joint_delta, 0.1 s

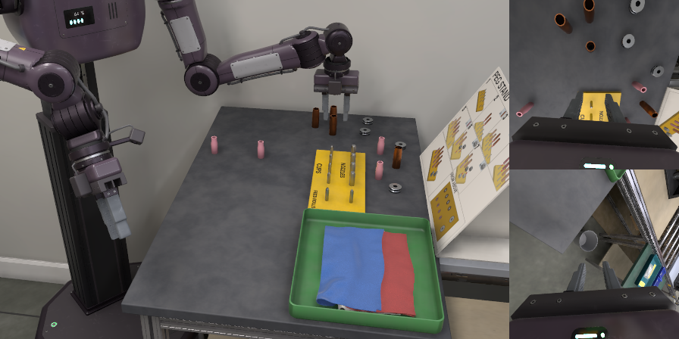R joints 101 46 -117 107 -52 -26 55, 574 -193 1003, 53 0 -85, 85 0 53, 31. L joints 6 10 41 100 11 -109 76, 375 530 933, 3 3 -100, 78 63 4, 41. Torso joints 820. Base. Camera 1357 -510 1604, -68 53 -51, 62 79 -1

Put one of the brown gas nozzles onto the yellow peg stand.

L504517558472495498459500
